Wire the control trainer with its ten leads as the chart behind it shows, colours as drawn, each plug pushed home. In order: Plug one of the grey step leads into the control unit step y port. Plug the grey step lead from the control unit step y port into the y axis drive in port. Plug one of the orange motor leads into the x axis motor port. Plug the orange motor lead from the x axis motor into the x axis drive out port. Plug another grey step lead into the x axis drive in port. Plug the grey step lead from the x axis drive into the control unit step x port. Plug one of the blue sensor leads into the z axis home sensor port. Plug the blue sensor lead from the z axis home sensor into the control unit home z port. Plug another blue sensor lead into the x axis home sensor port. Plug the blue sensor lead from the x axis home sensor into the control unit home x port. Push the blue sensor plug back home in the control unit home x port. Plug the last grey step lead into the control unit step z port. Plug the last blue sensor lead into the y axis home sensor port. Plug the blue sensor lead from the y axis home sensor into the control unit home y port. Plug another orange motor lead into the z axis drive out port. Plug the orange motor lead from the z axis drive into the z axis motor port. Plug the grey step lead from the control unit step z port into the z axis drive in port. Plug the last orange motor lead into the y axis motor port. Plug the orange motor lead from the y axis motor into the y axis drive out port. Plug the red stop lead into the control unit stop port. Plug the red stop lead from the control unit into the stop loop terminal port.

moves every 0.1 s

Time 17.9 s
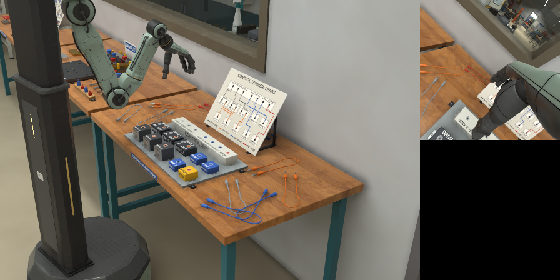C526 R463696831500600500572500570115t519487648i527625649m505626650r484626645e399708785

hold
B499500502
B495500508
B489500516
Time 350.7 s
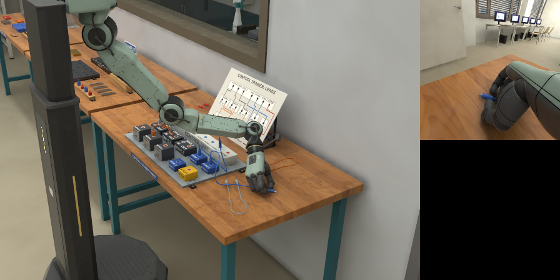C526 R562768685543585470456491411007t523538628i524576631m508552590r487548580e465702731

Rt499498501
hold
Rt499498502
Ri500499500
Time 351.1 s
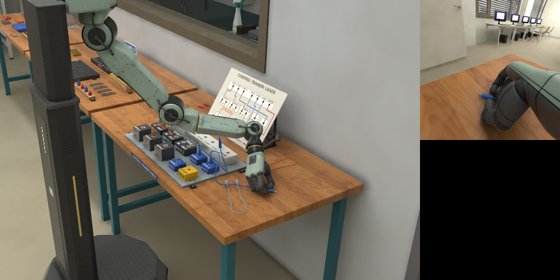C526 R562769685543585470456491411007t523538627i524576631m508552590r487549580e465702731

Rt499503502i500495500
Rt499503501
Ri500495500
Ri501495500
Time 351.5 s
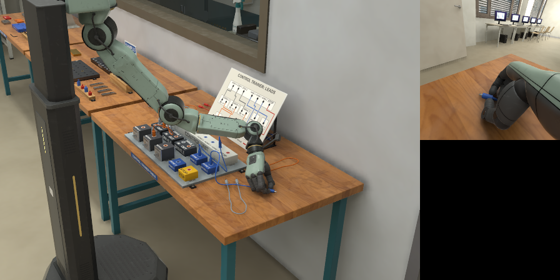C526 R562768686543585471456492411003t523540628i524572631m508552590r487549580e465702731

Rt499501501i501495500
Rt499502501i501495500
R499503499t499500500i500498499
Rt499503499i500496498m500500497r500500498
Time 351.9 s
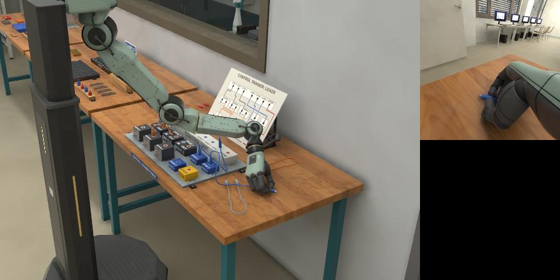C526 R562768686543585471456491411000t523541629i525567631m508552590r487549580e465702731

Rt500504498i501495497m500499496r500500496
hold
Rm500500496r500500496
Rm500500496r500500497
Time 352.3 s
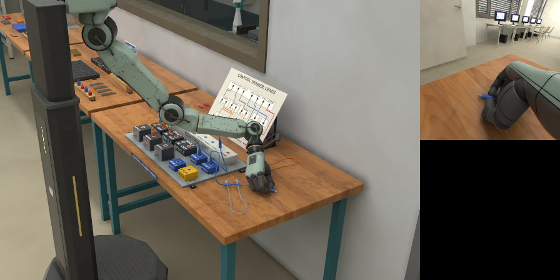C526 R562769686543585470456491411000t523541628i525567631m508552585r487549576e465702731

Rm500500496r500500497
Rm500500496r500501497
Rr500501497
R499501499t500508497i501493496m500501498
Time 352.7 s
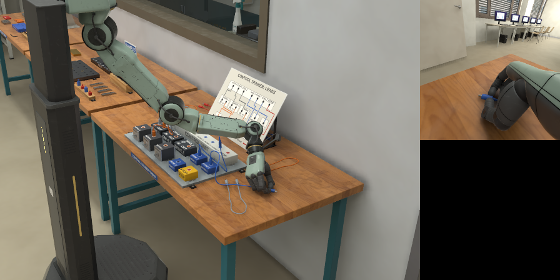C526 R562769686543585470456491411000t523541628i525567631m508552580r487549571e465702731

R499500499t500511496i501490495m500501498r500501498
R499498499i502490494m500501498r500501498
R499495500i502490495m500501497r500501498
R500491500t500507497i501493496r500501498
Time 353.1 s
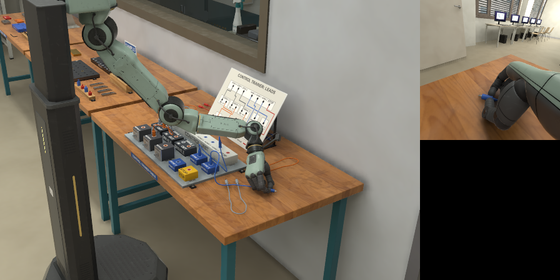C526 R562768685543585470456491411000t523542628i525567631m508553577r487551569e464702731

R500490500t500505498i501495497m500501498
R500490500
R500490500
R501491500
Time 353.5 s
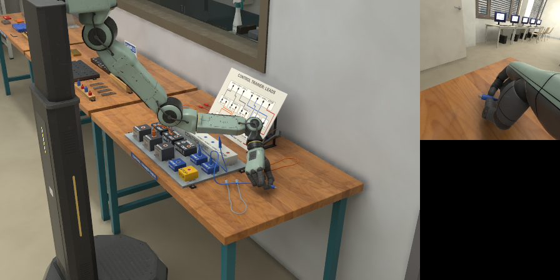C526 R562763685543585470456491411000t522542629i525567631m508554576r487551568e463703731

R501493500
R500496500
hold
hold
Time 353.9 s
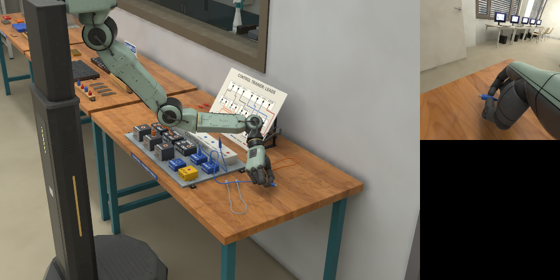C526 R562761685543585470456491411000t522542629i525567631m508554576r487551568e463703731

R500496501500500498500
R499492501500500496500t501507497i501493497
R497485503500499493500i501493496
R495479506500499490500t501508496i501492496
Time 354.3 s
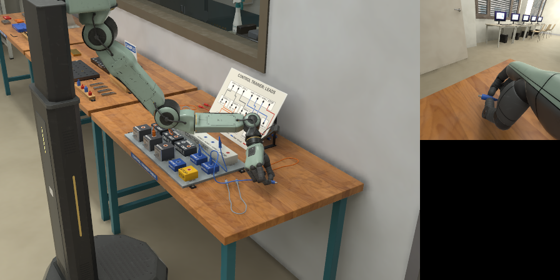C526 R562759686546584471456493411000t523542629i525567631m508554576r487551568e459706731

R492474511500498488500t501509496i501491495
R490471514500497487500t501510495i502490494
R487470519500497486500t501512495i502488494
R483469525501496486500t502514494i503487493
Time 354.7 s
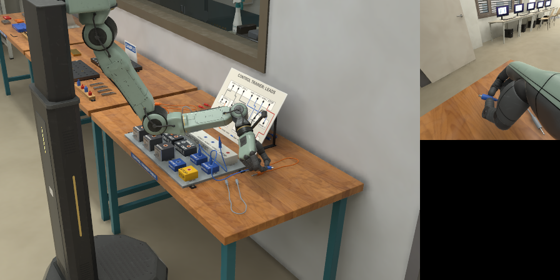C526 R558745692564572474459503409000t523542629i525567631m508554575r487551568e446714733

R480471530501493488500t502516492i503485491
R478474533500491490500t502516491i502484490
R478479534500490493500
R480483532501488497500
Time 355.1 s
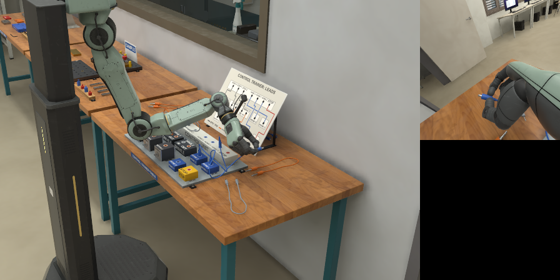C526 R549732706576562483471509405000t522542629i526567632m508554575r487551568e429721735

R482487528500486501500t503516491
R484490523499485505500
R487493520499484507500
R489494518498484508500
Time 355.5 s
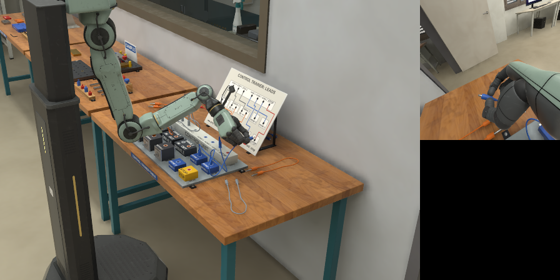C526 R542728716576566497489508401000t522542629i526567632m508554575r487551568e420723734

R490495516497484508500
R490495515497484507500t503512493i501487492
R491496513497484507500t503511494i501489493r500501499
R492496513497483507500t502507496i501492495
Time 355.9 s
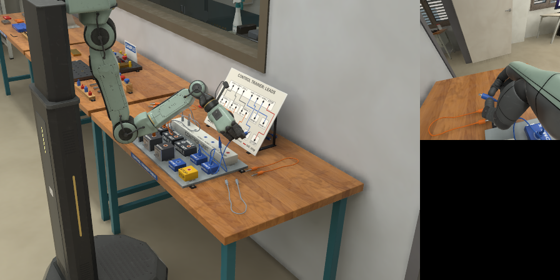C526 R536726725565575513516503401000t523542629i525567631m508554575r487552567e416724733

R492496513496483507500
R491497512495484506500
R492497512495484506500
R493497512495484505500
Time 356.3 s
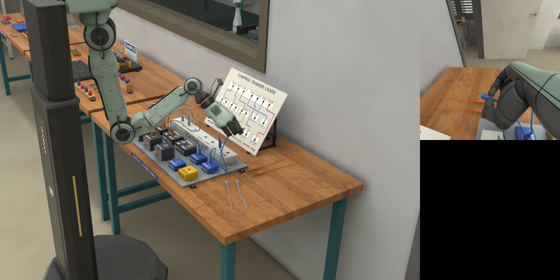C526 R532725731552582522540499408000t523542629i525566631m508554575r487552567e414724733

R493497511495484505500
R493498510495484505500
R493498511494483504500
R493498511494483504500
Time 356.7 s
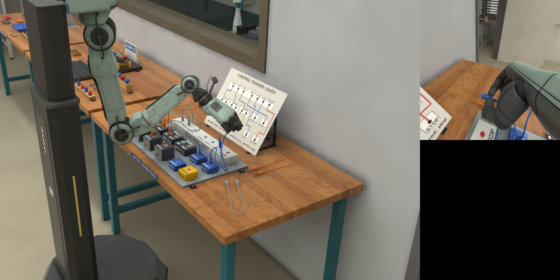C526 R529724736540588526562495422000t523542629i525566631m508554575r487552567e412725732

R493498511494484504500
R494498510494484503500
R494499510494483502500
R494498510494483502500
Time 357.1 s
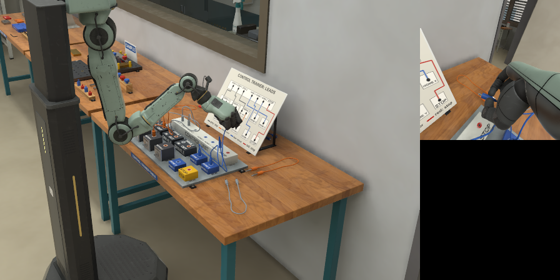C526 R525724740530592526580491440000t523542629i525566631m508554575r487552567e412725732

R494498510493484502500
R495499510493484502500
R495499510493483501500
R495499509494483500500
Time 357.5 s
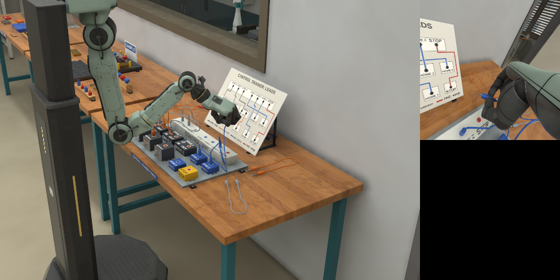C526 R522723745521595522592487464000t523542629i525566631m508554575r487552567e412725732

R494499509494484500500
R494499509493484500500
R495499510493484500500
R495499509494484500500
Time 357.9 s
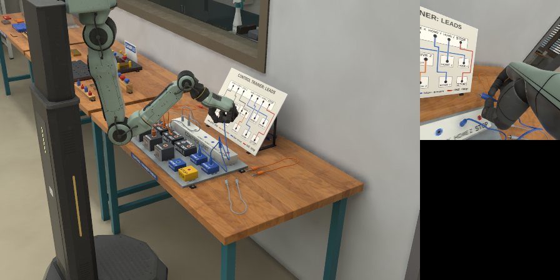C526 R520723749517597516598485489000t523542629i525566631m508554575r487552567e412725731

R495499509494483499500
R495500509493483498500
R494500509493484498500t501509496
R494500509494484498500t501508497
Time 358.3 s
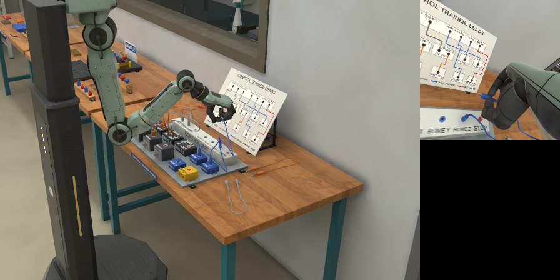C526 R517723752516598509597482516000t523542629i525566631m508554575r487552567e412725731

R495500509494484498500
R495499508494484497500
R495499508494483497500
R495500509494483497500t501509496
